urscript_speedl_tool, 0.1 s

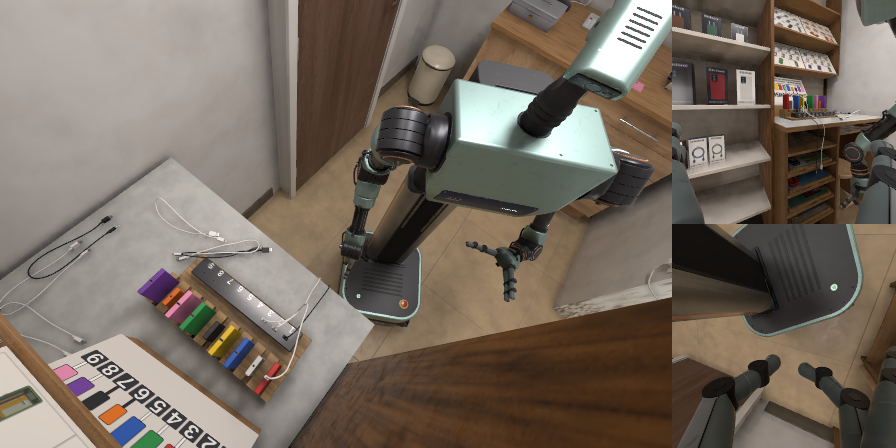R 232 1287 473, 19 95 26, -41 32 -85, 58, tips 0 -12 145, 12 103 129, -12 23 147. L 591 915 301, -88 -20 -44, -45 5 89, 126, tips 0 96 132, 12 -103 128, -12 -103 128. Base. Camera 1848, 11 90 43, 99 -12 0

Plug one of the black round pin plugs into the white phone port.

speedl(in_tool([-0.022, 0.096, -0.064, -0.38, -0.15, -1.21]), a=5) # right
rq_move(136) # right
set_thumb([0.000, 0.000, 0.000]) # right
set_index([0.000, 0.000, 0.000]) # right
set_middle([0.000, 0.000, 0.000]) # right
speedl(in_tool([0.000, 0.000, 0.000, 0.00, 0.00, 0.00]), a=5) # left
rq_move(0) # left
set_thumb([0.000, 0.000, 0.000]) # left
set_index([0.000, 0.000, 0.000]) # left
set_middle([0.000, 0.000, 0.000]) # left
set_base([0.000, 0.000, 0.00])
